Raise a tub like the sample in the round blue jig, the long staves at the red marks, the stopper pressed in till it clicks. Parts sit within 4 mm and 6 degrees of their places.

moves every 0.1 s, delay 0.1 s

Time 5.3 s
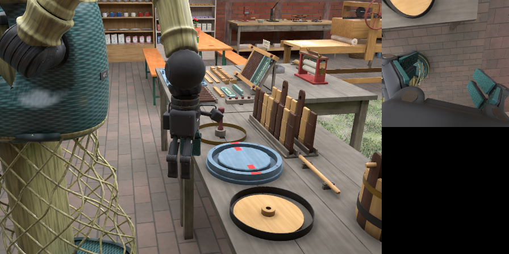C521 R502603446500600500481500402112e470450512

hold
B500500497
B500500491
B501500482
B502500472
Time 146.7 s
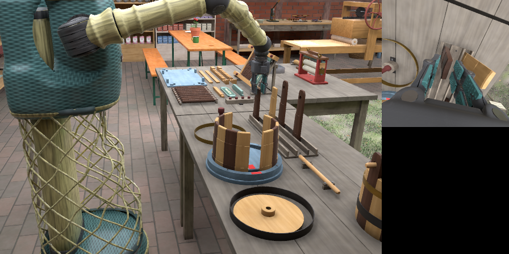C521 R590626702500600500598500518034e525514616

hold
R499499500500500500466
hold
hold
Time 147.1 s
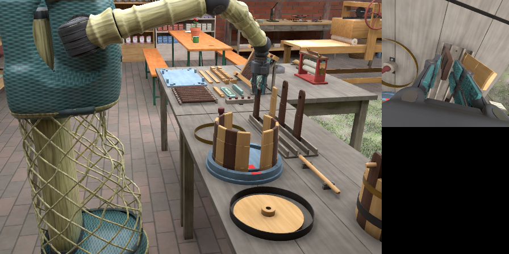C521 R590626702501600500598499518020e525515616

R500500500
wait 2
R500499500
R500497500
R500493500
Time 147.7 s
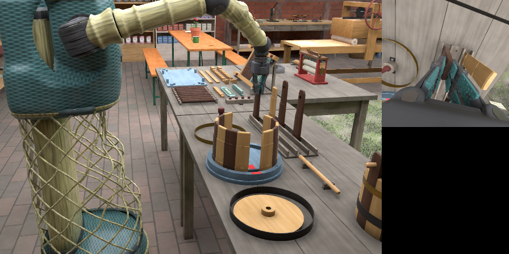C521 R590626702500600500598500518013e525515616

R500489500
R500485500
R499483498500501500500
R497484490500507500500e498486488
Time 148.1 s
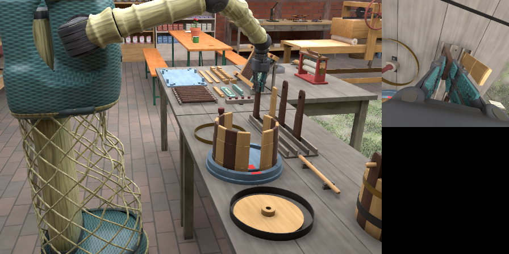C521 R590622702501600500598499518013e524512615

R496487479500514500500e498483481
R494493469500520500500e497480476
R492496462500525501500
R490498456500530501500
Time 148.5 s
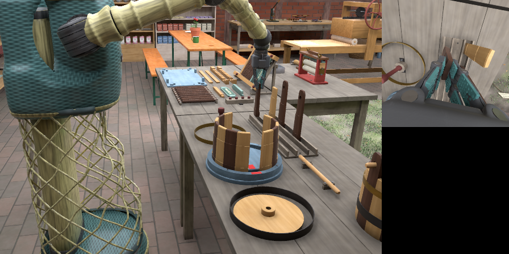C521 R588617694501600500600499499013e523504608

R490498450500534500500
R490498447500536500500
R490498446500537501500e488473472
R490498445499537501500e488475473
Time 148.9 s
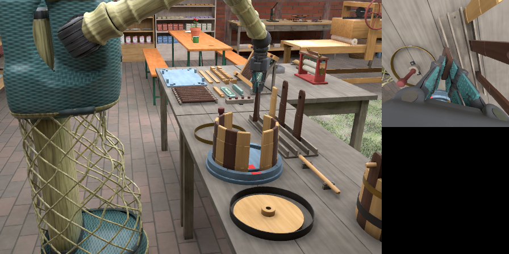C521 R584616673501600501587499451013e519491596

R490498445499537501500
R490496445499538501500
R490496445499538500500
R491496446499537500500e483476482
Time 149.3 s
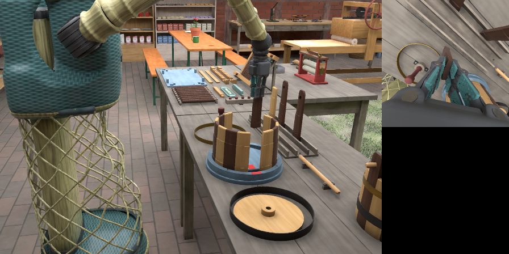C521 R579615649500600500547500412013e512480585

R491496446500537500500
R491497447500536501500
R491497449499534501500
R492497455499531500500
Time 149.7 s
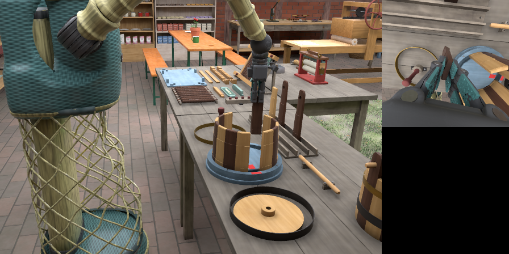C521 R575614625501600501492501400013e505470577

R493498461499527500500e489488491
R494500468499522500500
R496502475500517500500
R497505486500510500500
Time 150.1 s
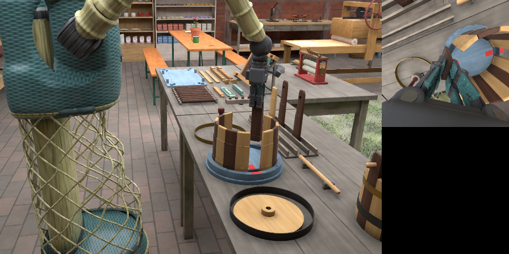C521 R571614607501600500452501412013e500465574

R499506495499504500500
R500504499499501500500
R500502500
hold
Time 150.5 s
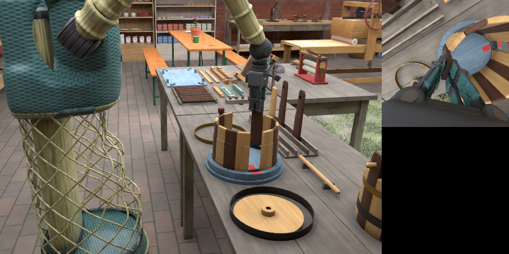C521 R570616603501600500444500417013e500465574

hold
hold
hold
hold
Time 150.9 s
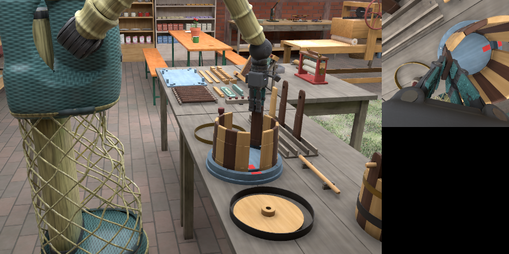C521 R570616603501600500444500417013e500465574

R502502499
R504504498
R504506498
R502507499
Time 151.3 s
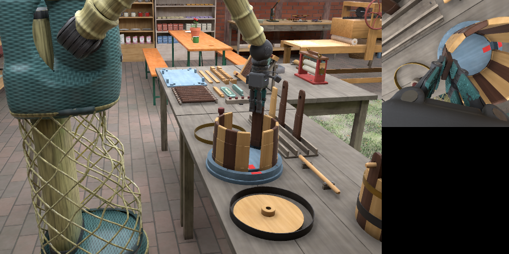C521 R571617602501600500444500417013e501466573

R501509500
R501510501
R501511501
R501510501
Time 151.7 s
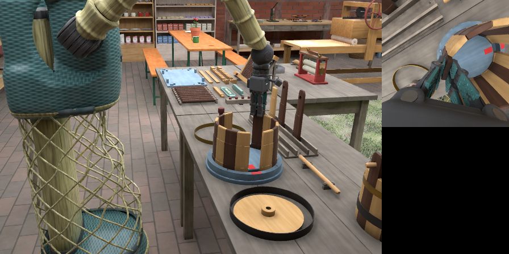C521 R572621602501600500444500417013e503469574

R500507500
R500504500
hold
hold
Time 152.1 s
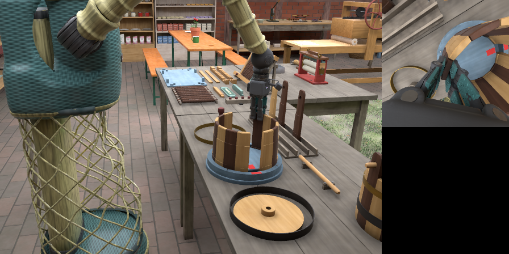C521 R572625602501600500444500417013e505471575

hold
R499501500500500500517
hold
hold
hold
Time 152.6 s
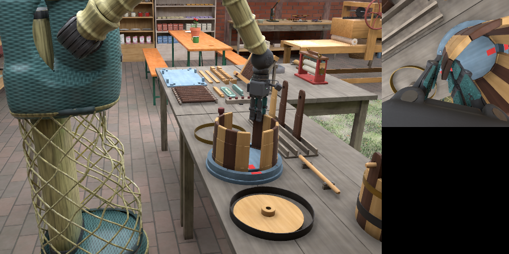C521 R572625602500600500444500417030e505471575

R500499501
hold
hold
hold
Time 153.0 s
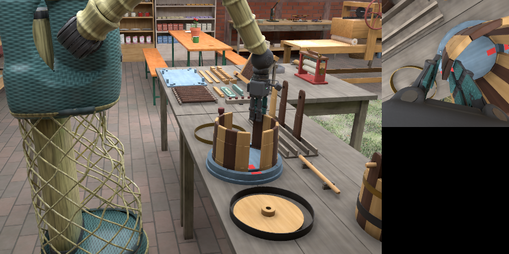C521 R572625602500600500444500417030e505471575

hold
R500498500
R500497500
R500494500
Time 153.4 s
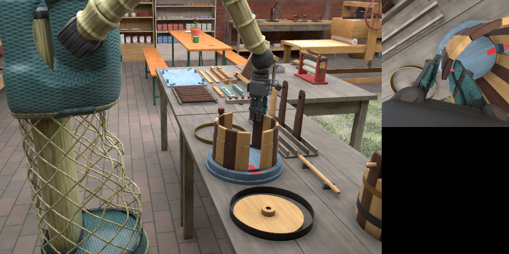C521 R572625602500600500444500417030e505471575

R499490500
R499485501
R500482503500499500500e492492495
R503484513500493500500e496495497
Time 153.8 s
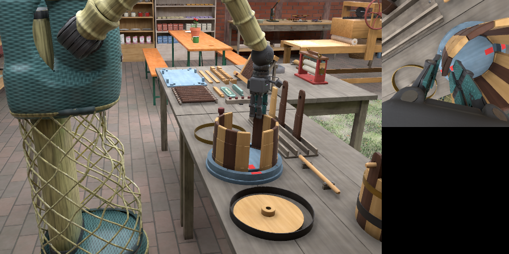C521 R572621602500600500444500417030e503468574

R506488524500485500500e501501502
R509492535500478500500e506506507
R511495543500474500504e509510510
R512496550500470500500e512514512
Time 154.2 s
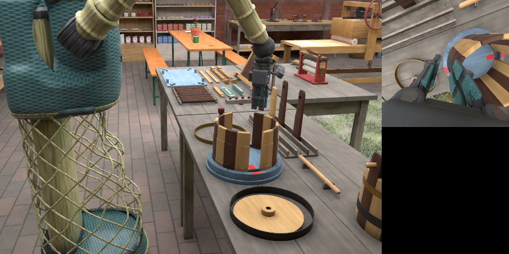C521 R575615612501600500462500407030e503468575

R513496554500467500500e514517514
R514496558500464500500e516520516
R515496560500463500500e517523518
R515497561501463500500e517525520
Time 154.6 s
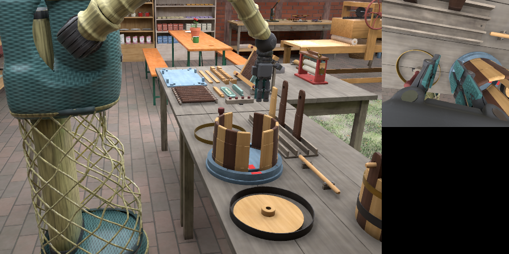C521 R581613635500600500511500401034e509475581

R515497560501463500500e516526522
R515497560501463499500e516528525
R516497560501463499500e515530527
R517497560500463500500e515534531
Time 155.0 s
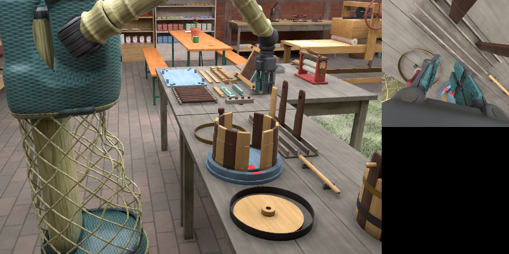C521 R588612661500600500563500422034e516487592

R519498559500463500500
R522500556501463499500
R525501552501465499500
R526502544501469499500
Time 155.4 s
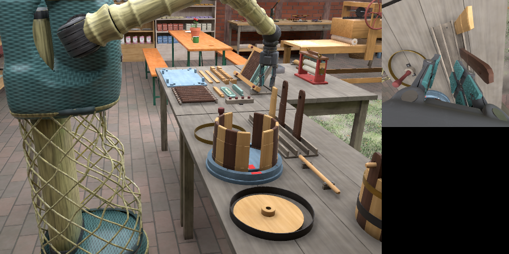C521 R597611687500600500595500468034e523503607

R526503537501473499500
R524504528501479499500
R519506521500484499500
R512507512500490499500
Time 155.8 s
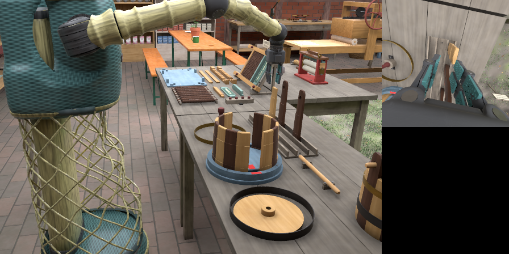C521 R609612703499600500600501509034e525520624

R506507505500496499500
R503504500500499499500
R501502500
hold
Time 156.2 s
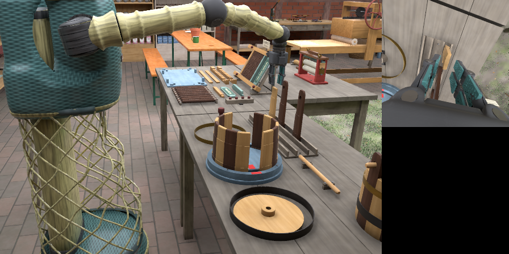C521 R612615706500600500598500519034e524527629

hold
hold
hold
R500510500
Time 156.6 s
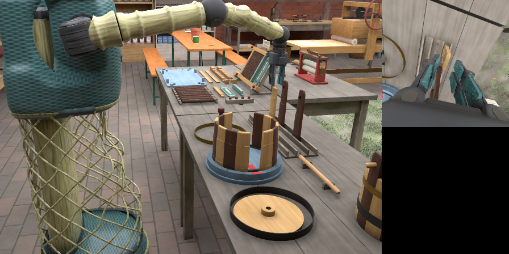C521 R612615707500600500598500519034e524527630

R499520501
R499524501
R500521501e501515499
R500514500
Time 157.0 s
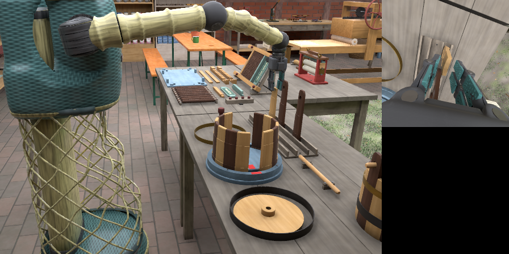C521 R612623707500600500598500519034e525531630

R500508500
hold
R499501500
R500499499500500500466
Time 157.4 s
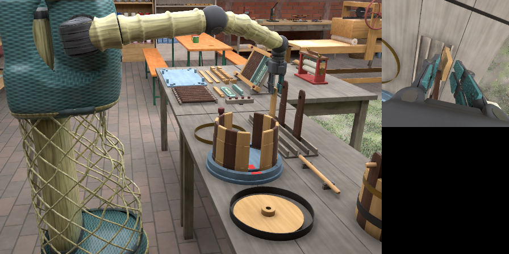C521 R612626707500600500598500519034e525535631

hold
hold
hold
hold
hold
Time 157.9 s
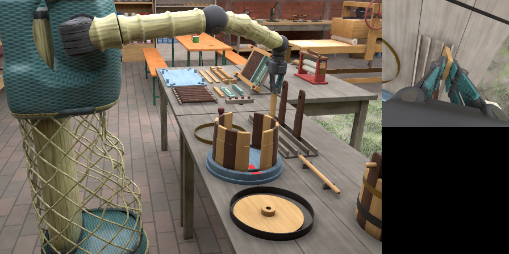C521 R612626707500600500598500519013e525534630

R500499501
R500497501
R499493500
R499489499
R500485499
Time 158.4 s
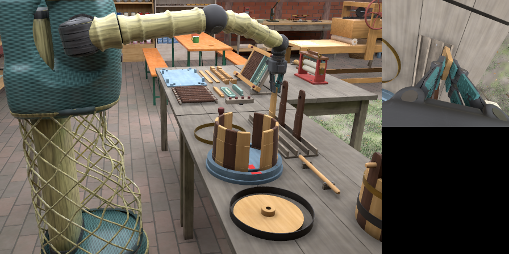C521 R612624707500600500598500519013e525534630

R498482499500501500500
R492483491500507500500
R485486480500513500500
R480490469500517500500
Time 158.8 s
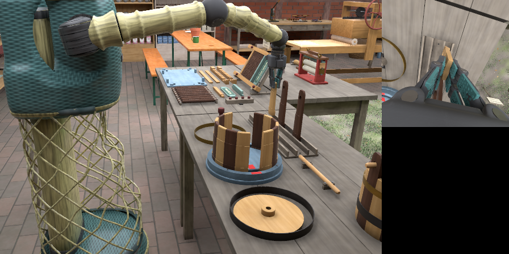C521 R610618704501600500599499511013e525527627

R476493462500521501500
R474495456500526501500e498462454
R472496451500528501500e494460453
R472496446500530501500e490459456
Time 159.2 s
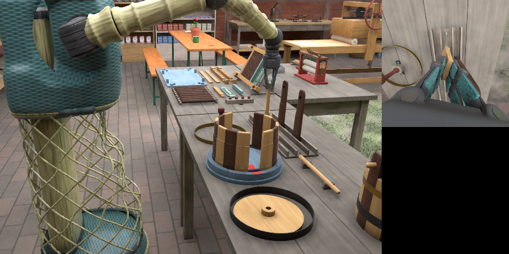C521 R599615687501600500597499477013e524509609

R472496443500531501500e487461459
R473497443500531501500e485463462
R473498443500531501500e483464466
R474497443499531501500e481466469
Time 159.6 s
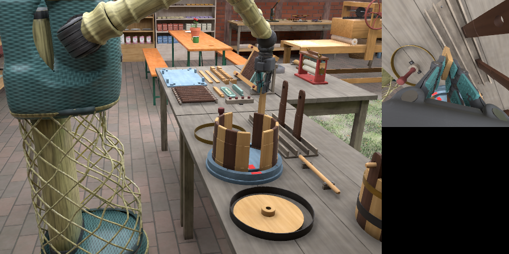C521 R587614663501600501577500436013e519491591

R474497442499532501500e480468471
R474497443499532501500e479469474
R474498443499531501500e478471476
R475499444499530500500e478473479
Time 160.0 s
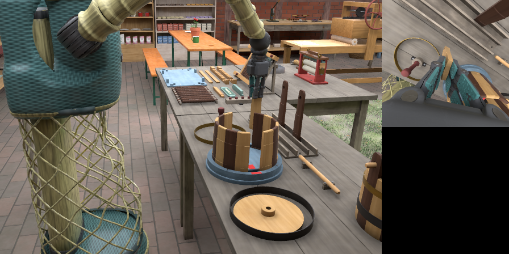C521 R575613638501600500539500408013e509477578

R476498447499529500500e478475482
R478499452500526501500e481479485
R481500458500523501500e484483488
R485501466499519500500e488488492
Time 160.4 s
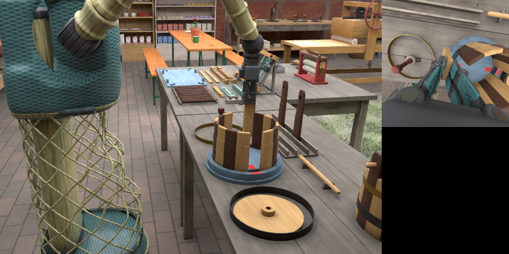C521 R564613616500600501499501400013e500466570

R488503475499514500500e492492496
R493505485499508500500
R497506493499504501500
R499506498
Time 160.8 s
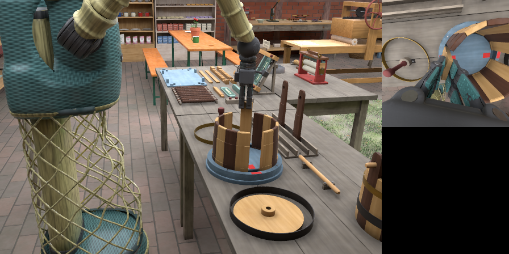C521 R560615606501600500480500402013e496462567

R500503500500500500500
hold
hold
hold
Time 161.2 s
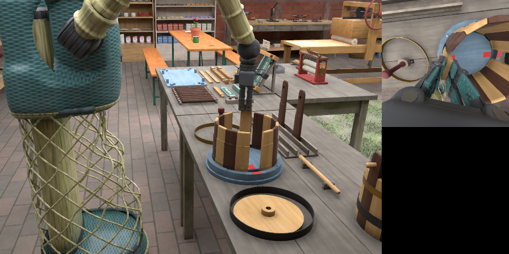C521 R559616606500600500480500402013e497463568

hold
R503502500
R506504500
R506506500
R504507500
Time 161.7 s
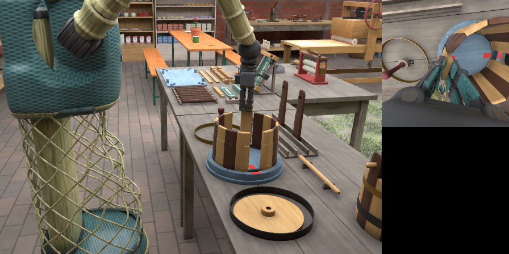C521 R561617606500600500480500402013e498464568

R501509501
R500510502
R500510501
R501510500
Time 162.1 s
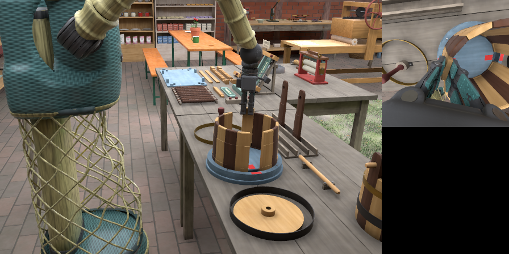C521 R562621606500600500480500402013e501467569

R500508500
R500505500
hold
hold
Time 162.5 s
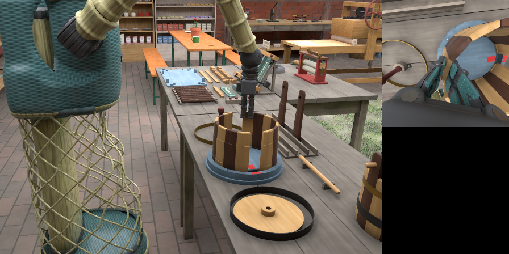C521 R562625606500600500480500402013e502469570

hold
R500500501500500500517
hold
hold
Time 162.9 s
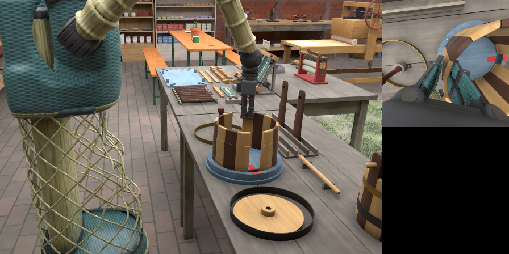C521 R562625606500600500480500402028e503469570

hold
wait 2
R500498500
R499496500
R499493500
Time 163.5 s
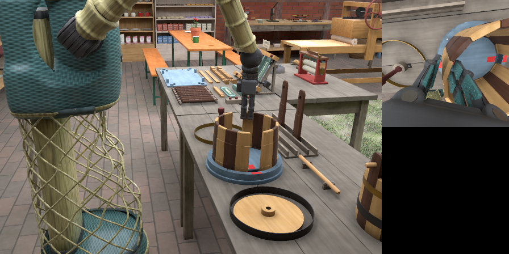C521 R562624606500600500480500402030e502469570

R500490500
R500485501e492493493
R502481502500502500500
R511480506500507500500
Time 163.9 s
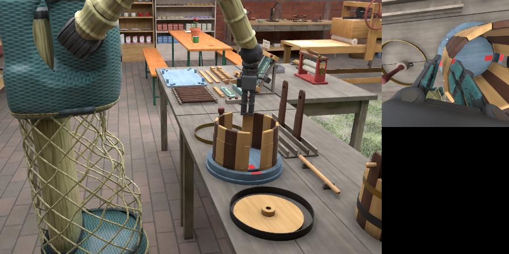C521 R562619606500600500479500402030e500466569

R523482512500512500504
R533484518500517500500
R539485521500521500500e510506523
R545485523500524500500e512510527
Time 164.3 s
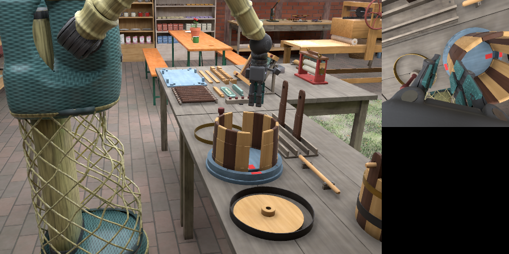C521 R574611612500600500460500409034e500465573

R549483525500527499500e514513532
R551483527500528499500
R553483528500528499500
R552485527500528499500
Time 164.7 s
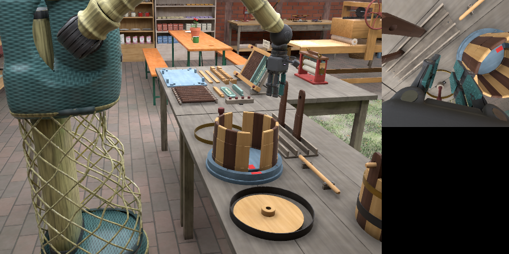C521 R595604622500600500426500432034e506471586

R549486525500527499500e517527533
R544488522500524499500
R539491519500521499500
R531495516500517499500
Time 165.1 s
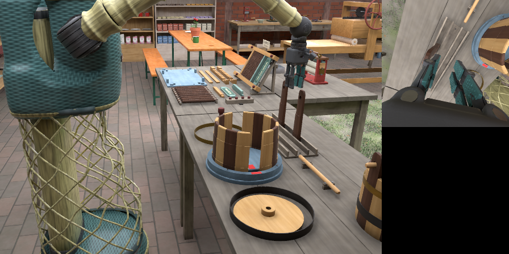C521 R616598633500600500406500465034e513482601

R523499512500512499500
R514504506500507499500
R506507502500503499500
R501505500
